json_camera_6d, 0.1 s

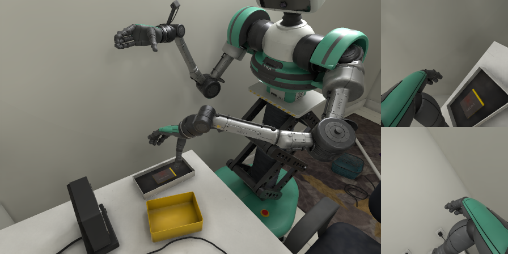R -169 -264 765, -6 71 -70, -96 -24 -16, 96, tips 15 -12 123, 21 106 124, 4 106 125, -13 107 122, -28 104 102. L -82 93 824, -40 86 32, 53 51 -68, 96, tips 15 21 118, 21 -114 119, 4 -115 121, -13 -116 117, -28 -113 96. Camera 667, 1 -81 -59
{"right": {"position": [-0.169, -0.264, 0.765], "rotation": [0.285, -0.658, -0.697, -0.956, -0.244, -0.160], "gripper": 0.096, "thumb": [0.015, -0.012, 0.123], "index": [0.021, 0.106, 0.124], "middle": [0.004, 0.106, 0.125], "ring": [-0.013, 0.107, 0.122], "little": [-0.028, 0.104, 0.102]}, "left": {"position": [-0.082, 0.093, 0.824], "rotation": [0.744, 0.097, 0.661, 0.535, 0.505, -0.677], "gripper": 0.096, "thumb": [0.015, 0.021, 0.118], "index": [0.021, -0.114, 0.119], "middle": [0.004, -0.115, 0.121], "ring": [-0.013, -0.116, 0.117], "little": [-0.028, -0.113, 0.096]}}

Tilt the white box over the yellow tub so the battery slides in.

{"right": {"position": [-0.168, -0.264, 0.765], "rotation": [0.285, -0.658, -0.697, -0.956, -0.245, -0.160], "gripper": 0.096, "thumb": [0.015, -0.012, 0.123], "index": [0.021, 0.106, 0.124], "middle": [0.004, 0.106, 0.125], "ring": [-0.013, 0.107, 0.122], "little": [-0.028, 0.104, 0.102]}, "left": {"position": [-0.083, 0.104, 0.831], "rotation": [0.743, 0.096, 0.662, 0.536, 0.506, -0.676], "gripper": 0.096, "thumb": [0.015, 0.021, 0.118], "index": [0.021, -0.114, 0.119], "middle": [0.004, -0.115, 0.120], "ring": [-0.013, -0.117, 0.116], "little": [-0.028, -0.113, 0.096]}}
